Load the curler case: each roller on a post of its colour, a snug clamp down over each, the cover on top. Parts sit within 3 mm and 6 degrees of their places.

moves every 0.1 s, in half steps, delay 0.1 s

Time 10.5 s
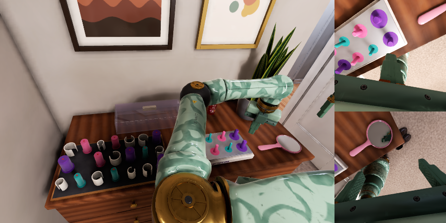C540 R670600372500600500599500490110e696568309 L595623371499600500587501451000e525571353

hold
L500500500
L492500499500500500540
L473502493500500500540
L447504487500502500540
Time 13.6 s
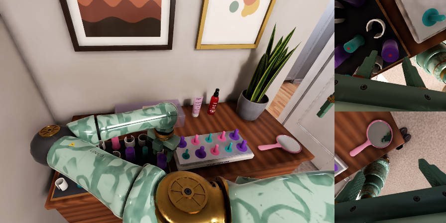C540 R670600372500600500599500490110e696569309 L503640348499600501584501446052e441580311

L500528500
L500518498
L500508498
hold
hold
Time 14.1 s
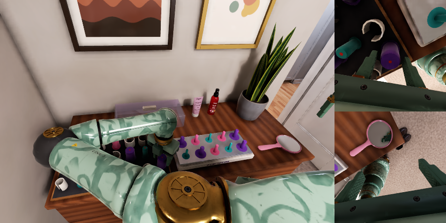C540 R670600372500600500599500490110e696569309 L503646348499600501584501446052e442582311

L500500500498500500460
L500500500498500500460
L500498498500500500460
L500498498502500500490
L500496500502500500490
L500478500500500500490
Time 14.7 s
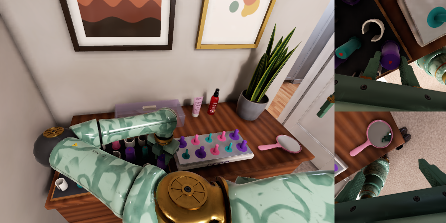C540 R670600372500600499599500490110e696569309 L503646348499600500584501446037e442582311

L500454500
L502430498
L510414502
L535420508
L562438515
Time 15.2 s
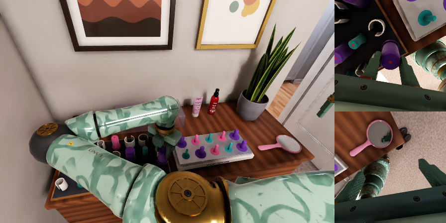C540 R670600372500600500599500490110e696569309 L504631348500600501584500446037e442577312

L585460523
L597478525
L601490524
L601496524
L601498526
